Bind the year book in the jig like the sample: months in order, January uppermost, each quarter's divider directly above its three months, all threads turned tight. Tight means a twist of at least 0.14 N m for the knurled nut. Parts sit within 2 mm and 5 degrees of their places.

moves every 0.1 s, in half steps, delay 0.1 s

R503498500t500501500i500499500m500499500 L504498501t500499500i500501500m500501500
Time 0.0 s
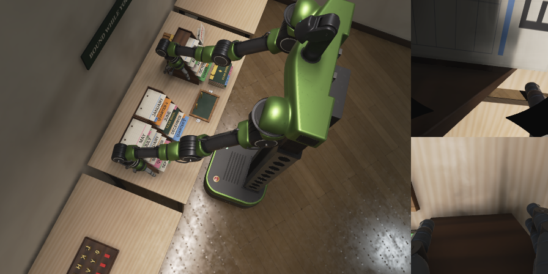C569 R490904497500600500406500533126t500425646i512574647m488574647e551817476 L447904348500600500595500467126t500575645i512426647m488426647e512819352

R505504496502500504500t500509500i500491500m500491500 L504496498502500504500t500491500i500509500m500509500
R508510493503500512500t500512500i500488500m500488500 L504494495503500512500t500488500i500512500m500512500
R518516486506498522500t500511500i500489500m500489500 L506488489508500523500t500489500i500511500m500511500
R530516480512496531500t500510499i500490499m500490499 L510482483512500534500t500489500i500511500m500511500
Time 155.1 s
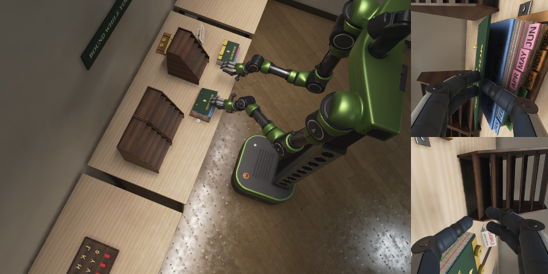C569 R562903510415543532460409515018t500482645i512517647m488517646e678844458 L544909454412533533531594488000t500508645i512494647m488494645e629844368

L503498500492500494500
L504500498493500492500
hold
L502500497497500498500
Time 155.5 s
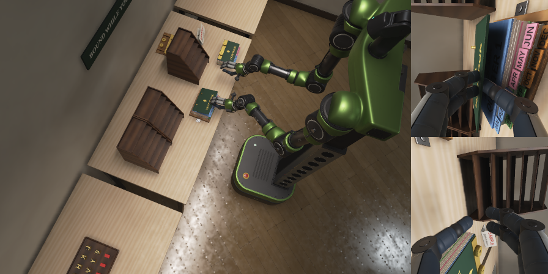C569 R562903510415543532460410515018t500482645i512517647m488517646e678844458 L544909454413537532534593485000t500508645i512494647m488494645e628843368

hold
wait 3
L501500498503500500500t500489495i500511495m500508496
L501500498506500499500t500499500i500501500m500501500
L502500497505500496500t500501500i500499500m500498500
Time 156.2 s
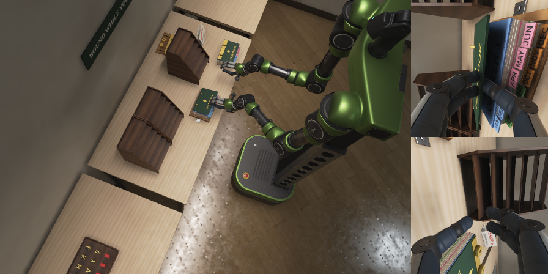C569 R562903510415543532460410515018t500482645i512517647m488517646e678844458 L544909454413538532535593484000t500509645i512494647m488494645e628843368

L508498496502500494500m500499500
L523496490498500493500t500500499i500498500m500499500
L540490483498500493500t500502499i500497500m500498500
L558468476t500508499i500489499m500490500
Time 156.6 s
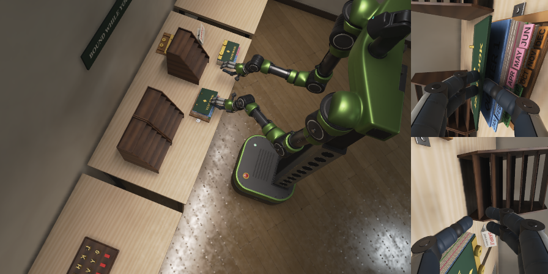C569 R562903510415543532460410515018t500482645i512517647m488517646e678844458 L545909453414540532537592486002t500511646i512492647m488492646e629844367

L568444473500500497500t500509499i500491499
L561434476t500505501i500494500m500493501
L547440480t500501501
L526460489
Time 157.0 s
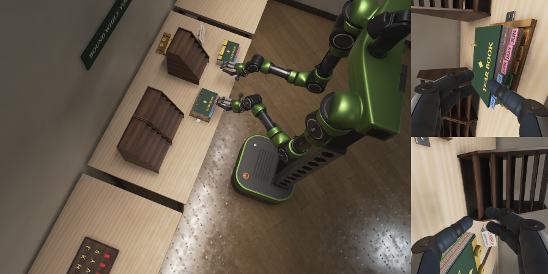C569 R562903510415542532460409515018t500482645i512517647m488517646e678844458 L555902449415542532539591485018t500519645i512483646m488484646e634844359

L512480494500500500500
hold
L501498498
hold
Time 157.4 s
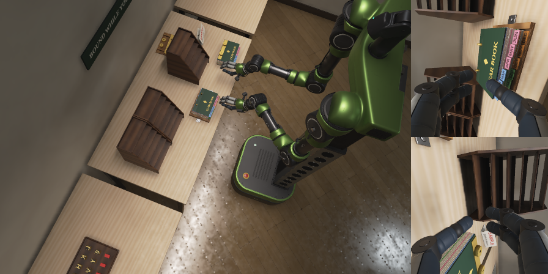C569 R562903510415543532460410515018t500482645i512517647m488517646e678844458 L558897448415542532540591485018t500518646i512483647m488483647e635844356

hold
R502494497 L501494498
R501484498e500484500 L501484498e500484500
R501472498e500472500 L501472498e500472500
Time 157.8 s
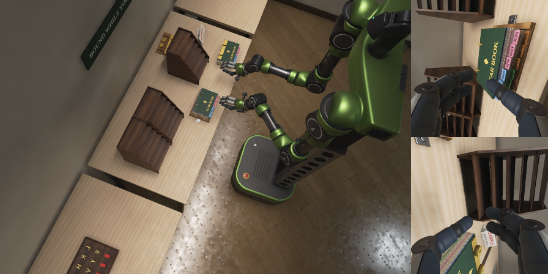C569 R562902510415543532460410515018t500482645i512517647m488517646e678844458 L558897448415542532539591485018t500518646i512483647m488483647e635844356

R501466498e500466500 L501468498e500466500
R501476498e500476500 L501478498e500476500
hold
hold
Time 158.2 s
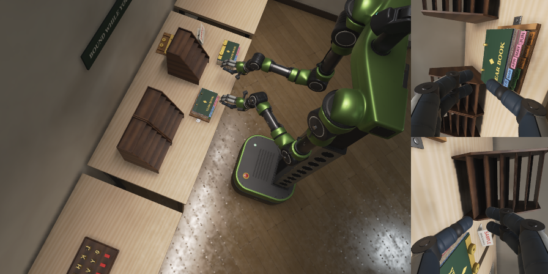C569 R562898510415543532460409515018t500482645i512517647m488517646e678839458 L558892448415542532539591485018t500518646i512483647m488483647e635840356

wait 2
Rt500494503i500505502m500506502
Rt500478506i500522505m500523505
Rt500461504i500537503m500540504
Rt500452498i500549498m500544499
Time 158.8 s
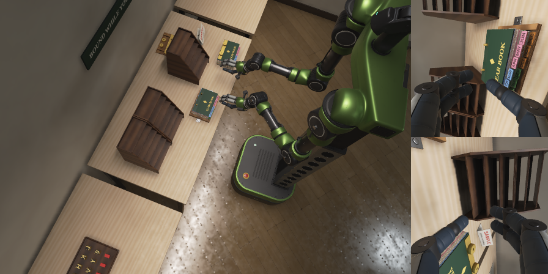C569 R562898510415543532460409515042t500470650i512529651m488529650e678839458 L558892448415542532539591485018t500518646i512483647m488483647e635839356

Ri500539495m500538495
Rt500478495
hold
hold
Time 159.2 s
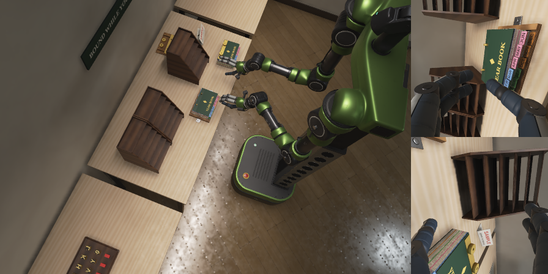C569 R562898510415543532460409515126t500428646i512572647m488572647e678839458 L558892448415542532539591485018t500518646i512483647m488483647e635839356

R509492502498502496500t500501500i500498500m500498500 L489500482500494500500
R518482506494504491500t500511500i500489500m500489500 L472500461497488500500
R530468513489508484500i500488500m500488500 L448502429494478501500
R538458519484512481500t500510499i500489499m500489499 L430502403493470500500
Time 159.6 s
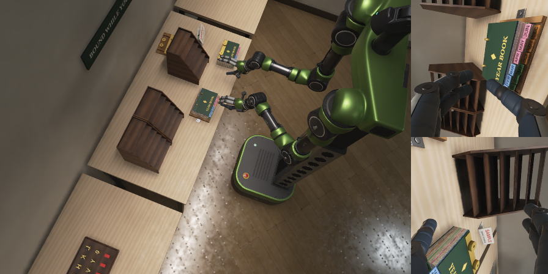C569 R563897510417545532458411516124t500429646i512570647m488570647e678839458 L556892446414542530540591486018t500518646i512483647m488483647e635839356

R538458519484512481500t500510499i500490499m500490499 L423504383493464500500
R532466517486510485500t500511500i500489500m500489500 L421504371493462500500
R521478508490506490500t500512500i500488500m500488500 L425502367492460501500
Rt500512500i500487498m500487498 L430500363492460501500
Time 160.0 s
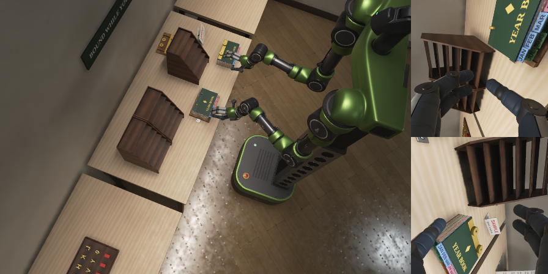C569 R569890514425557533450418527092t500445646i512554646m488553646e678839458 L543893425411544509543590490018t500518646i512483647m488483647e637839354

Rt500511496i500488494m500488494 L437498360492458501500
Rt500511491i500487488m500487488 L442498357494458501500
Rt500513485i500487486m500487486 L447496353494458501500
Rt500512487i500489490m500489490 L453496352494456501500
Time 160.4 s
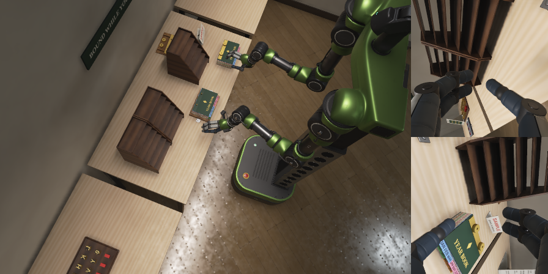C569 R570890514426558533449419529060t500459640i512537638m488536638e677839458 L532893401411543486544590497018t500518646i512483647m488483647e638839354

Rt500511492i500490495m500490495 L457494350494456501500
Rt500501500i500501499m500501499 L463490350494456501500
Rt500508497i500494498m500494498 L464488348494456501500
Rt500502498i500498499m500498499 L465484349494456501500
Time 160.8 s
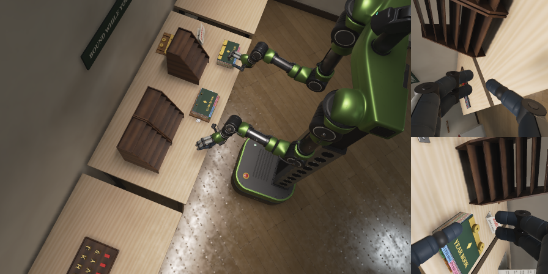C569 R570890514426558533449419529042t500469631i512528631m488528631e677839458 L525892375417543464544590505018t500518646i512483647m488483647e639839355

Rt500509495i500493498m500493498 L465482349495458504500
Rt500501500i500499500m500499500 L464478351496458505500
Rt500505499i500497499m500497499 L465476349496458505500
Rt500499502i500501501m500501501 L467474350496458505500
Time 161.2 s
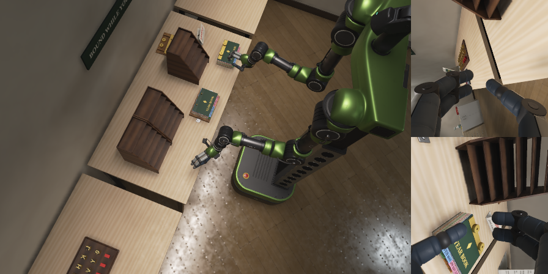C569 R570890514426558533449419529031t500475628i512524630m488523630e677839458 L519889349428541444540590514018t500518646i512483647m488483647e636839357

L468472349498460506500
L471472348498462506500
L472472347498464506500
L474470348499464504500
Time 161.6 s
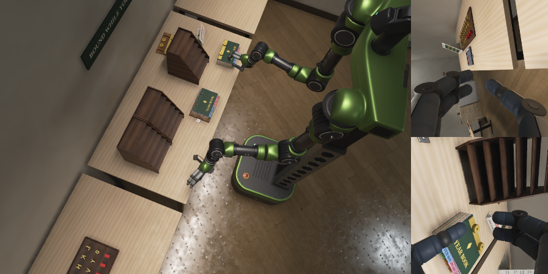C569 R570890514426558533449419529032t500475629i512524630m488524630e677839458 L515885324441538429534592521018t500518646i512483647m488483647e628839358

L477470348501466506500
L479468347501466506500
L481468348500468507500
L481464348500470507500
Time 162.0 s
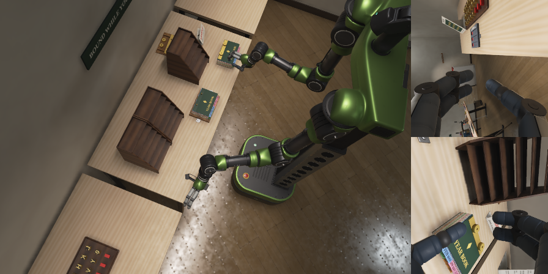C569 R570890514426558533449419529032t500475629i512524631m488524630e677839458 L511881298455537418526593527018t500518646i512483647m488483647e618838355

L484464348501472506500
L484462348501474506500
L487460348502476507500
L491458348502476507500
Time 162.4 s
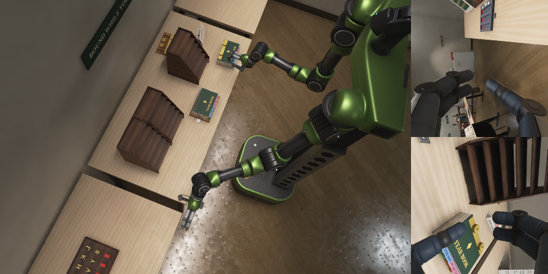C569 R570890514426558533449419529032t500475629i512524631m488524630e677839458 L508875272468535412518593531018t500518646i512483647m488483647e605834347

L495454349504478508500
L499452352504480508500
L503450352504480508500
L507446353502480507500
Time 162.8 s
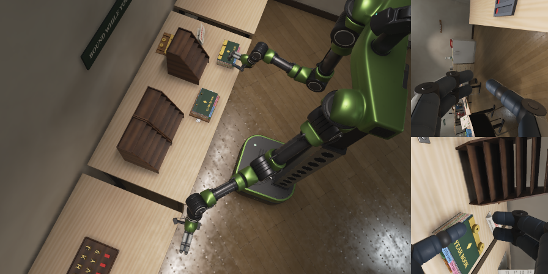C569 R570890514426558533449419529032t500475629i512524631m488524631e677839458 L507868246478536409510593535018t500518646i512483647m488483647e594828335

L515442356504482508500
L520442363504484508500
L522448387502486507500
L518458416502490504500
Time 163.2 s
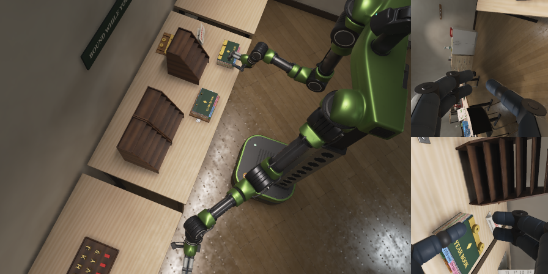C569 R570890514426558533449419529032t500475629i512524631m488524630e677839458 L510859222486537408502593537018t500518646i512483647m488483647e586818321

L513472452500494503500
L508484479
hold
hold
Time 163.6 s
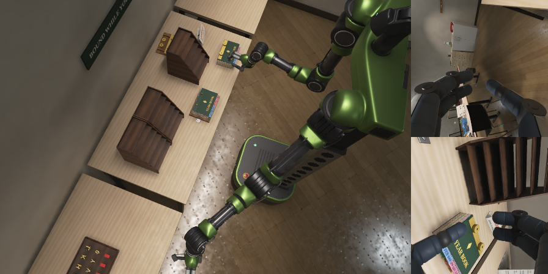C569 R570890514426558533449419529032t500475629i512524631m488524631e677839458 L512855213489537408499593538018t500518646i512483647m488483647e584812314

hold
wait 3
R503500502 L504496505
hold
hold
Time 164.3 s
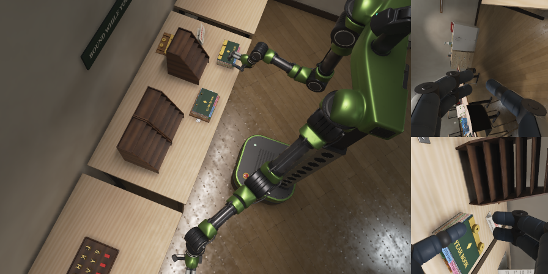C569 R570890514426558533449419529032t500475629i512524631m488524630e677839458 L512855213489537408499593538018t500518646i512483647m488483647e584812314

hold
R503498502
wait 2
B502499500
B506497500
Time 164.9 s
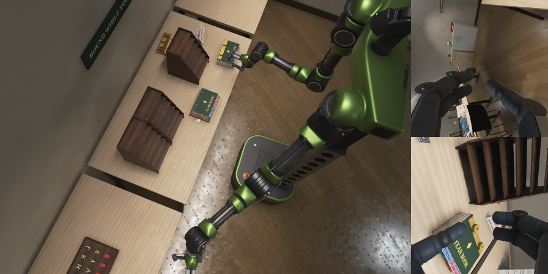C569 R570890514426558533449419529032t500475629i512524631m488524630e677839458 L512855214489537408499593538018t500518646i512483647m488483647e584813314

B513493500
B520488500
R498504506 B527484500
B533481500
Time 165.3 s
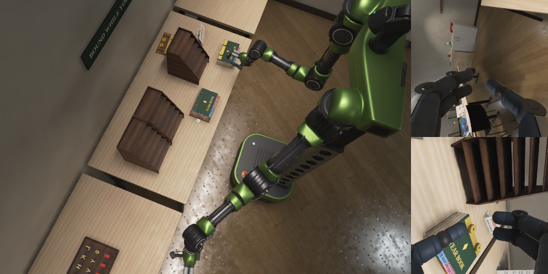C569 R568889517426558533449419529032t500475629i512524631m488524631e673839462 L510855216488538408499593538018t500518646i512483647m488483647e581813319

B539478500
B544475500
B548473499
B552471499
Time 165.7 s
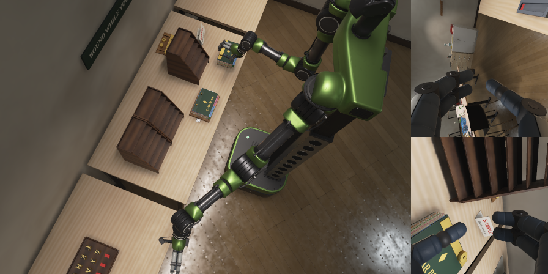C569 R556890530426558533449419529032t500475629i512524631m488524631e661839476 L498855230488537408499593538018t500518646i512483647m488483647e568813333

B555469500
B558467500
B559466500
B560466499
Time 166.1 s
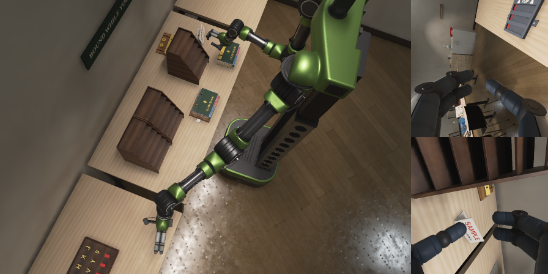C569 R536890553426558533449419529032t500475629i512524631m488524630e643839496 L477855252488537408499593538018t500518646i512483647m488483647e550813353

B560466500
B559467500
B557468500
B554469499
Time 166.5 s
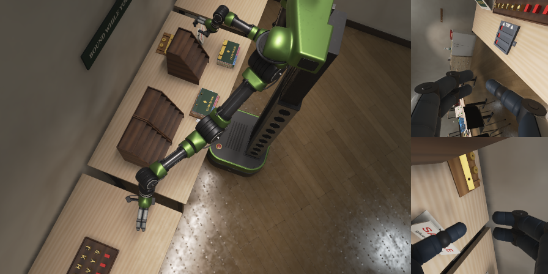C569 R519890573426558533449419529032t500475629i512524631m488524630e623839519 L460855273488537408499593538018t500518646i512483647m488483647e530813376

B551471500
B547473500
B543476500
B538479499
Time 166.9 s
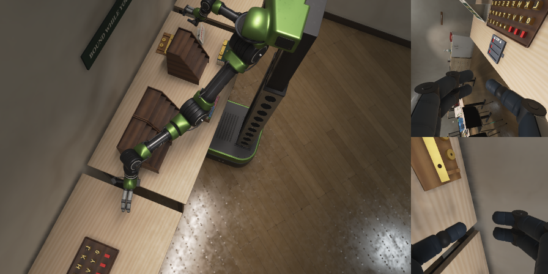C569 R499890595426558533449419529032t500475629i512524631m488524631e607839538 L440855295488537408499593537018t500518646i512483647m488483647e513813395

B532482500
B525485500
B518489500
B512494500
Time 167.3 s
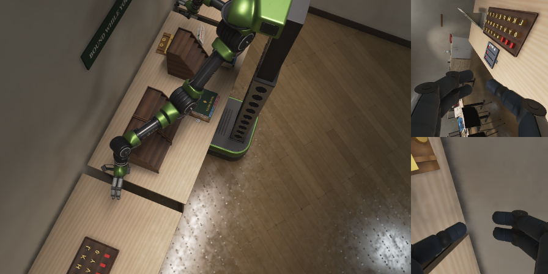C569 R489890607426559533449419529032t500475629i512524631m488524631e596839550 L430855307488537408499593537018t500518646i512483647m488483647e502813408

hold
hold
hold
hold
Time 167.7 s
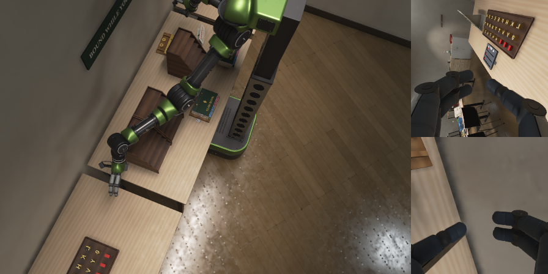C569 R486890610426558533449419529032t500475629i512524631m488524631e594839553 L427855310488537408499593537018t500518646i512483647m488483647e500813410

hold
hold
hold
hold
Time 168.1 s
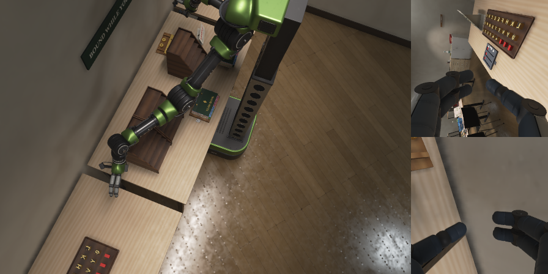C569 R486890610426558533449419529032t500475629i512524631m488524631e593839553 L427855309488537408499593538018t500518646i512483647m488483647e500813410

hold
hold
hold
hold
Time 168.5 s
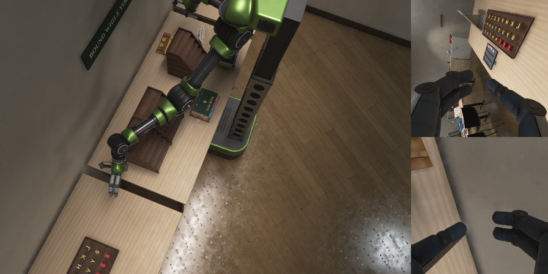C569 R486890610426558533449419529032t500475629i512524631m488524631e593839553 L427855310488537408499593538018t500518646i512483647m488483647e500813410

hold
R496508492496498495500
R490520480494496488500
R478538456489492474500
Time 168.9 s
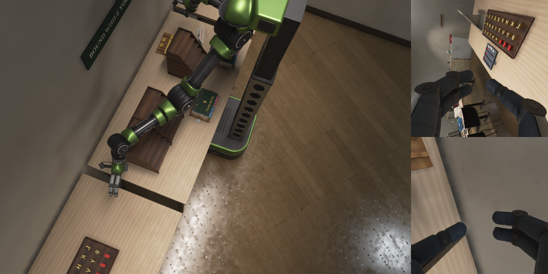C569 R486890610426558533449419529032t500475629i512524631m488524631e593839553 L427855310488537408499593538018t500518646i512483647m488483647e500813410

R468554436485488464500
R458568419482486454500
R454574408480486447500
R457572398482486447500
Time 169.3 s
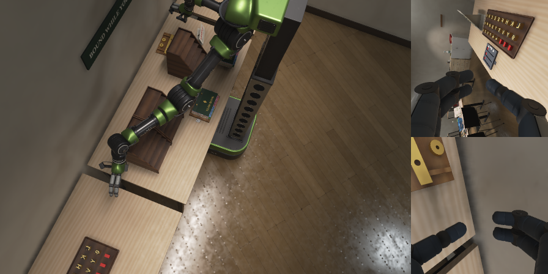C569 R482899600437573524433432531032t500475629i512524631m488524631e584839558 L427855310488537408499593538018t500518646i512483647m488483647e500813410

R462562387484484448500
R474552381486484452500
R485542384490484457500
R493540412493488470500
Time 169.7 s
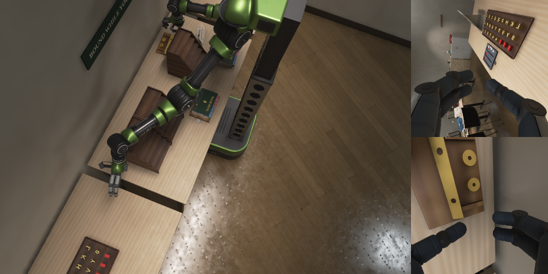C569 R475911581460591512414458530032t500475629i512524631m488524631e566837562 L427855310488537408499593538018t500518646i512483647m488483647e500813410

R498540446494492481500
R502530477
hold
hold
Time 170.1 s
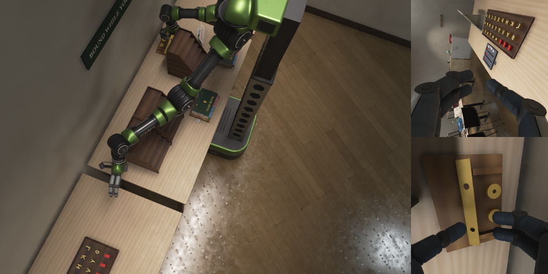C569 R475917569473596508408472526032t500475629i512524631m488524631e556834560 L427855309488537408499593538018t500518646i512483647m488483647e500813410

hold
hold
hold
R500512500t500505500i500495500m500495500
R497526500
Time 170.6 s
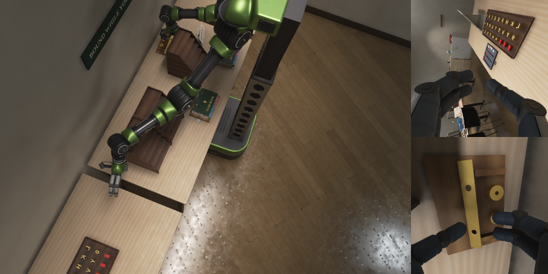C569 R475918569474596507407473526032t500475629i512524631m488524631e555834560 L427855310488537408499593538018t500518646i512483647m488483647e500813410

R497534500t500501500i500499500m500499500
R500536500t500504498i500497499m500497499
R502532501t500501500i500499500m500499500
R502528501t500505498i500496499m500496499
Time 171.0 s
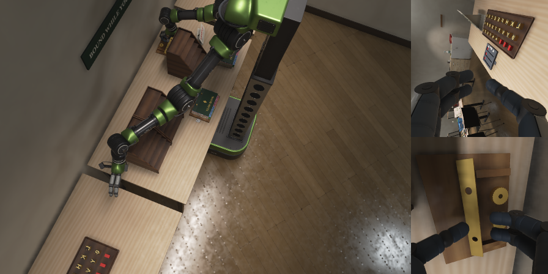C569 R474923569474596507407473526025t500479629i512521630m488521630e553833561 L427855310488537408499593538018t500518646i512483647m488483647e500813410

R504518501t500507497i500494498m500494498
Rt500499501i500500501m500500501
Rm500502501
Ri500503501
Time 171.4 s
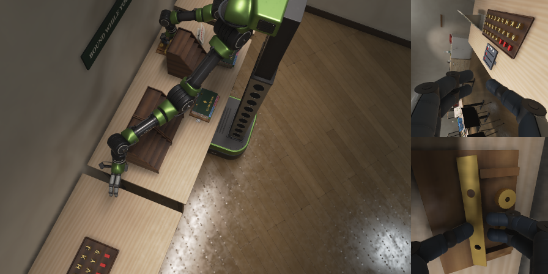C569 R474927569474596507407473526015t500484627i512516629m488516629e551832561 L427855310488537408499593538018t500518646i512483647m488483647e500813410

Rt500497502
hold
hold
R502500501
